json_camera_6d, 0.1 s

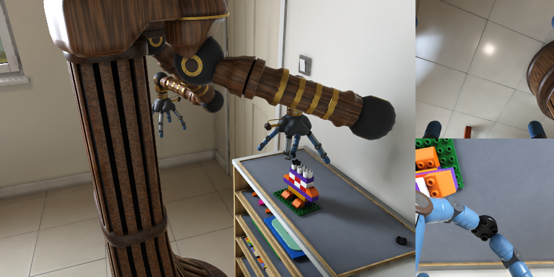R 333 68 1337, 5 90 43, 48 -40 78, 25, tips 0 -23 162, 133 0 168, 0 22 162, -134 0 167. L -245 -67 1960, 4 91 41, 99 1 -11, 195, tips 0 110 179, 110 0 179, 0 -110 179, -110 0 179. Base. Camera 767, -4 -91 -42
{"right": {"position": [0.333, 0.068, 1.337], "rotation": [-0.877, -0.168, 0.449, 0.477, -0.396, 0.784], "gripper": 0.025, "thumb": [0.000, -0.023, 0.162], "index": [0.133, 0.000, 0.168], "middle": [0.000, 0.022, 0.162], "ring": [-0.134, 0.000, 0.167]}, "left": {"position": [-0.245, -0.067, 1.960], "rotation": [0.106, -0.416, 0.903, 0.994, 0.007, -0.113], "gripper": 0.195, "thumb": [0.000, 0.110, 0.179], "index": [0.110, 0.000, 0.179], "middle": [0.000, -0.110, 0.179], "ring": [-0.110, 0.000, 0.179]}, "base": [0.000, 0.000, 0.000]}

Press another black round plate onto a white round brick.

{"right": {"position": [0.334, 0.054, 1.287], "rotation": [-0.770, -0.237, 0.592, 0.637, -0.348, 0.688], "gripper": 0.010, "thumb": [0.000, -0.020, 0.161], "index": [0.131, 0.000, 0.170], "middle": [0.000, 0.020, 0.160], "ring": [-0.132, 0.000, 0.169]}, "left": {"position": [-0.245, -0.066, 1.960], "rotation": [0.106, -0.417, 0.903, 0.994, 0.009, -0.113], "gripper": 0.195, "thumb": [0.000, 0.110, 0.179], "index": [0.110, 0.000, 0.179], "middle": [0.000, -0.110, 0.179], "ring": [-0.110, 0.000, 0.179]}, "base": [0.000, 0.000, 0.000]}
